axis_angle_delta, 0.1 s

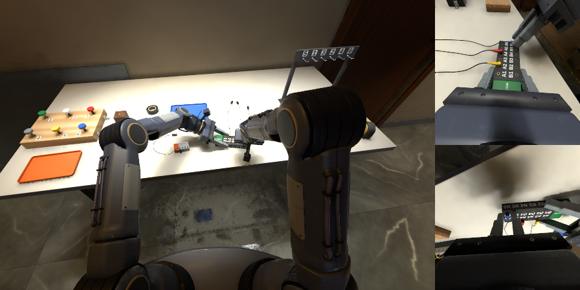R 575 -143 37, 50 -7 -87, 14 99 0, 18. L 608 -54 17, -12 -86 -50, -99 14 0, 55. Camera 49 -2 632, 65 -2 -76, -3 -100 0

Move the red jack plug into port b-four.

right position: 0.2 0.1 1.0; rotation: 0.93 0.00 0.36 0.1
left position: -0.1 0.1 -1.3; rotation: 1.00 -0.03 -0.01 1.4; gripper: 4.5
